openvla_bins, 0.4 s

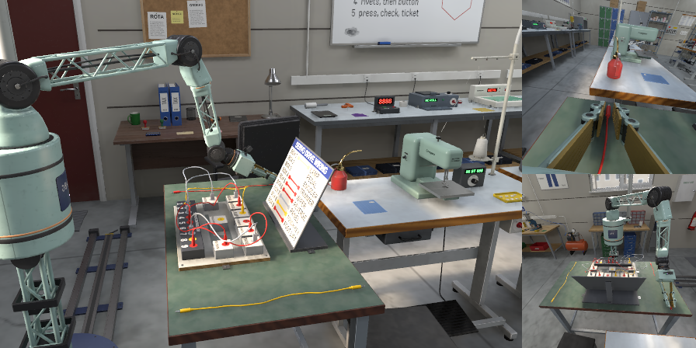R 83 28 2099, 85 40 34, 22 33 -92, 20. Base. Camera 1556, 0 -94 -34

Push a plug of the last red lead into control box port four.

128 128 128 128 129 127 0 128 128 128
